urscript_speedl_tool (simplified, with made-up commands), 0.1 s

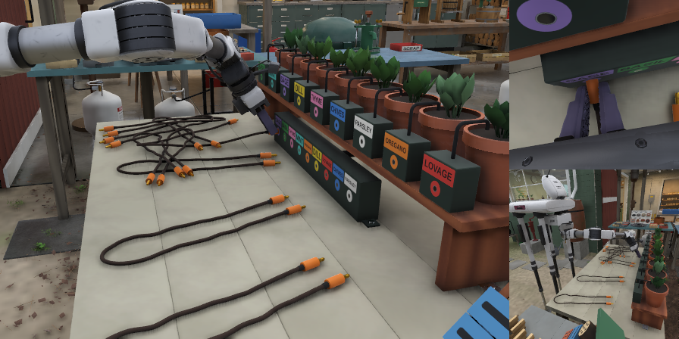R 41 345 1187, 51 85 14, 26 0 -97, 12. Base. Camera 388, 0 36 93, 100 0 0

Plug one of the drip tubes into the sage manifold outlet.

speedl(in_tool([0.000, 0.000, 0.000, 0.00, 0.00, 0.00]), a=5)
rq_move(191)
set_base([0.000, 0.000, 0.00])
